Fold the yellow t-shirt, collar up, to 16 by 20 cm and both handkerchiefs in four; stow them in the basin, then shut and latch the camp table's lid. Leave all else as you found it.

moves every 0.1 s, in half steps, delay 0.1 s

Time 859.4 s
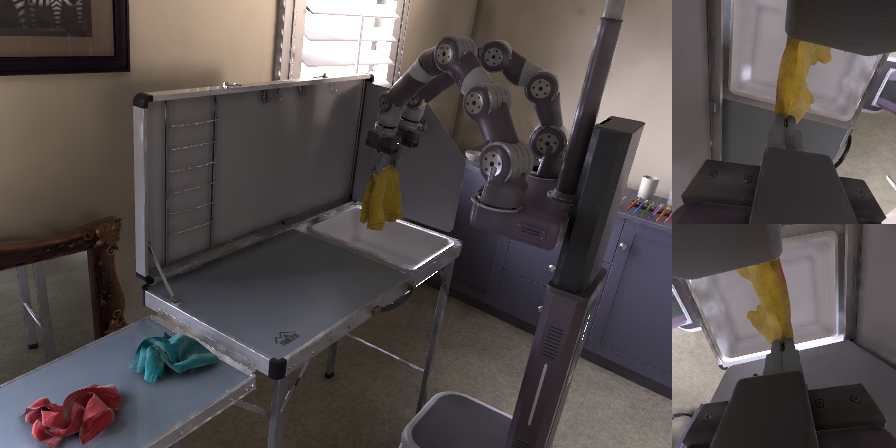C522 R565634727484599501418486556004e625536706 L549635704494599514582514444003e585534652

B501495498
B501495498
B500495498
B500495498
B500495498
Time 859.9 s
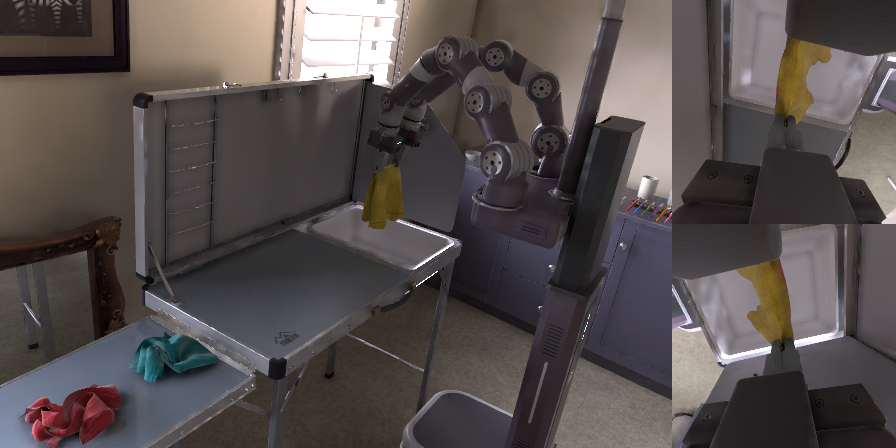C522 R567634730484599501419486557004e627536708 L551635708494599515581513443003e586534655

B500496498
B500497499
B501497499
hold
hold
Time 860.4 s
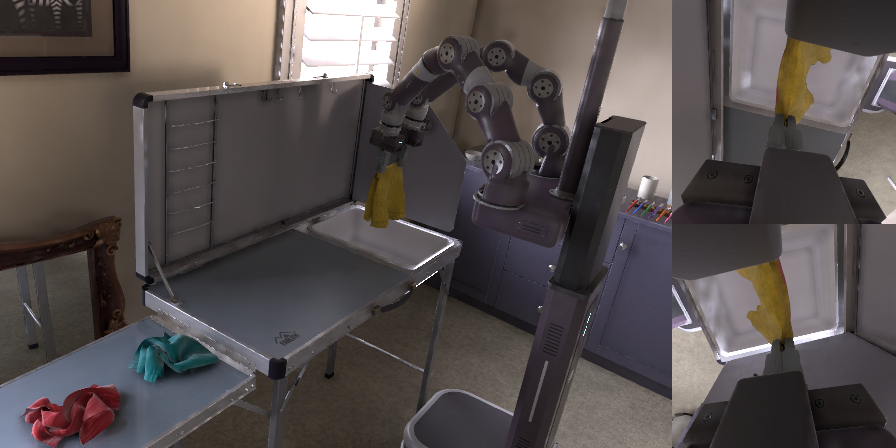C522 R568634732484599501419486557004e628536710 L552635710494599515581514443003e587534657

hold
hold
hold
hold
hold
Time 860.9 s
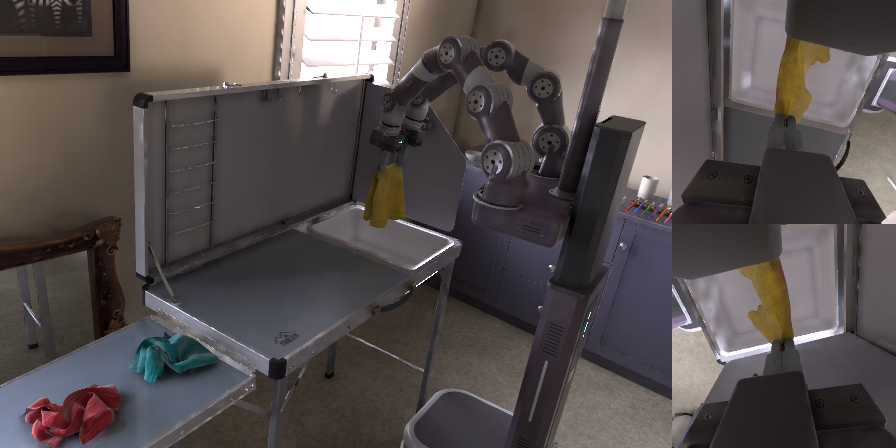C522 R568634732484599501419486557004e628536710 L552635709494599515581514443003e587534657

hold
hold
hold
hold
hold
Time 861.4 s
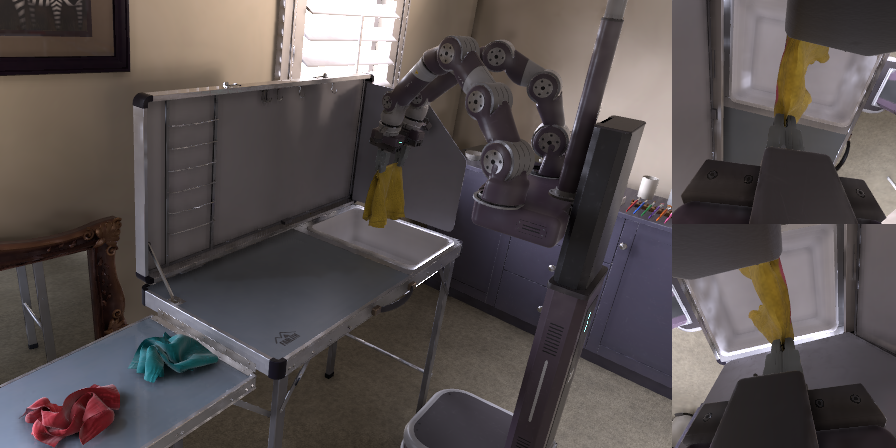C522 R568634732484599501419486557004e628536710 L552635709494599515581514443003e587534657

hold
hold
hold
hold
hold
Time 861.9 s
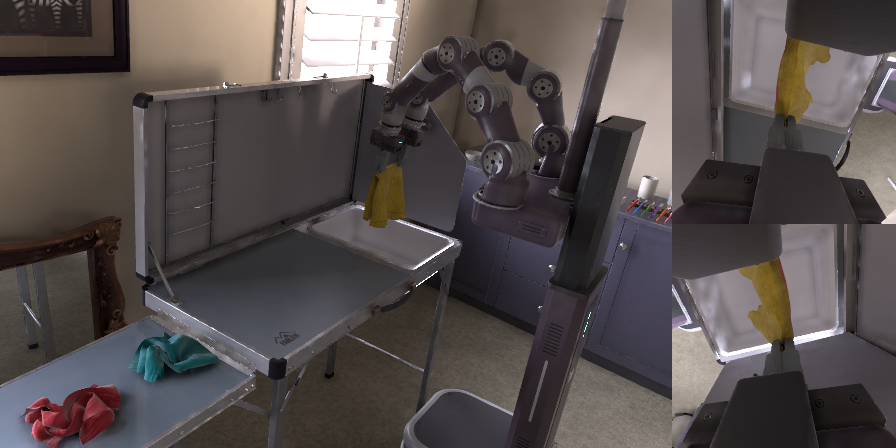C522 R568634732484599501419486557004e628536710 L552635709494599515581514443003e587534657

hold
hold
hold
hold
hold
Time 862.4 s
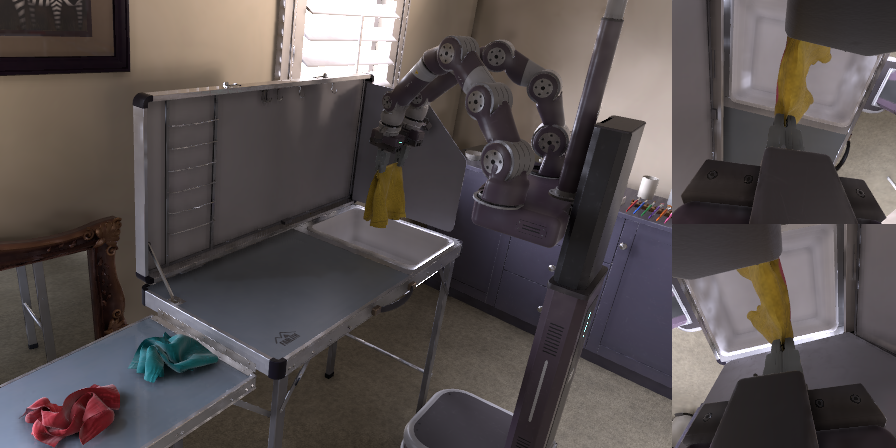C522 R568634732484599501419486557004e628536710 L552635709494599515581514443003e587534657

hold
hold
L502500499
R502508499e498510501 L502508499e498510501
R502522499e498526501 L502522499e498526501
R502536499e498540501 L502536499e498540501
